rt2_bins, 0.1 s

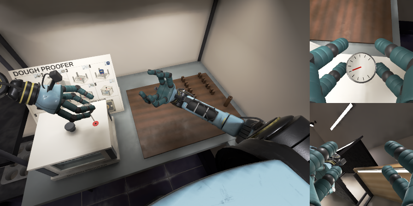R 401 -200 338, -3 66 75, 40 -68 61, 57, tips 18 -37 131, 19 36 131, -19 36 131, -19 -36 131. L 481 -4 278, -15 -72 -67, -98 19 2, 31, tips 19 24 131, 19 -24 131, -19 -26 131, -19 25 131. Base. Head -32 52. Camera 118 -41 659, 53 -32 -79, -52 -85 0

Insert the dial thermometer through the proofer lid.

0 128 128 128 128 128 128 125 128 128 128 128 128 128 128 128 128 128 128 128 128 128 126 128 128 128 183 128 128 128 128 128 128 128 128 127 128 128 128 128 128 128 128 128
